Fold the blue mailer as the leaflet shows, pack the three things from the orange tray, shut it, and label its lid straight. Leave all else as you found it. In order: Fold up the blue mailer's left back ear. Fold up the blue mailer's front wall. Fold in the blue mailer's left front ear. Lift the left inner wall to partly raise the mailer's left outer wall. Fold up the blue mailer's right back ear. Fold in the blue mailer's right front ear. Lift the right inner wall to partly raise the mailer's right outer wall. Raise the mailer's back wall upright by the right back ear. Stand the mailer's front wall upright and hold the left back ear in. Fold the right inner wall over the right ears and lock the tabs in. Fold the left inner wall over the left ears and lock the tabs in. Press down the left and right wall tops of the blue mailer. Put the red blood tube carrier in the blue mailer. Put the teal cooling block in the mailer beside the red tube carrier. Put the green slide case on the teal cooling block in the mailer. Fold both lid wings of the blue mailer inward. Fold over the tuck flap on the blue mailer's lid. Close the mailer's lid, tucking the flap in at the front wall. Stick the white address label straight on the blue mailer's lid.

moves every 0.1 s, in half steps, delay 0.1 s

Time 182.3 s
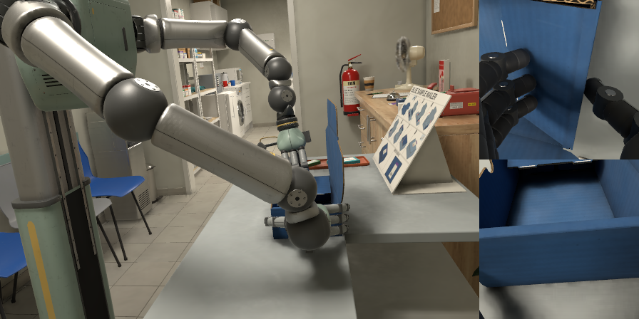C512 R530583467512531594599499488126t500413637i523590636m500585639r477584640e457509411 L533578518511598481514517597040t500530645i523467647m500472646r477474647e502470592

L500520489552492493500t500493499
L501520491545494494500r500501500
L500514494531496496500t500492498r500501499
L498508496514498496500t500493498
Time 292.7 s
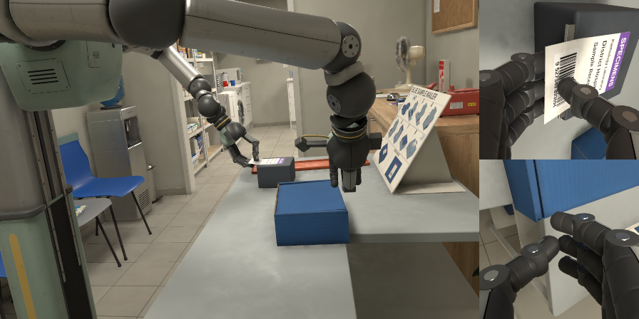C512 R549557449508581558511441580000t500492645i523502646m500506647r477505646e471476391 L504573582556582486579442480000t500507643i523489647m500490645r477488647e425469644

Lt500481492
Rm500497499 Lt500480491
Lt500481489
hold
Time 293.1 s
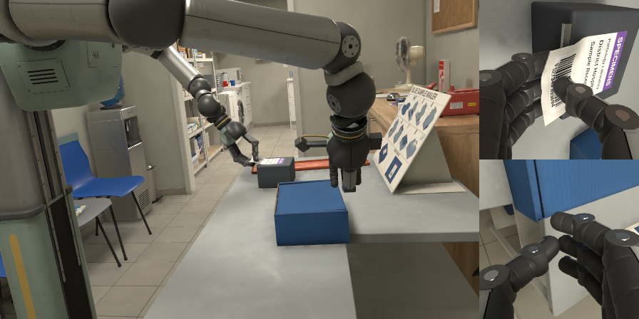C512 R549557448508581558511441580000t500492645i523502646m500506647r477505646e471476391 L504572582557581486579442481000t500504644i523489647m500488647r477489647e425469644

L494504500
L494496500
L497486499
L504470498
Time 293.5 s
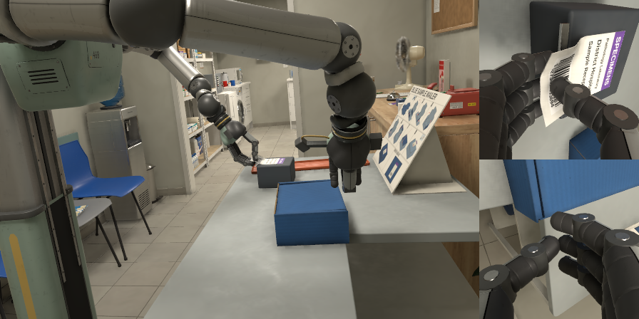C512 R549557449508581558511441580000t500492645i523502646m500506647r477505646e471476391 L504572582557581486579442481000t500500642i523489647m500487647r477489647e425469644

L511456495
L517448495500498500500t500508501
L519450494t500513502
L521450493t500515501
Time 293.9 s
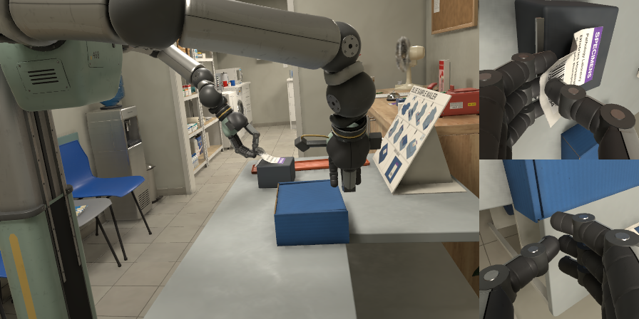C512 R548557449508581558511441580000t500492645i523502646m500506647r477505646e471476391 L507562582556582487579442481000t500500641i523489647m500488647r477489647e424467645

L521448493t500516502
L517446493t500510502
L511444491t500501502
L507446475499500498500
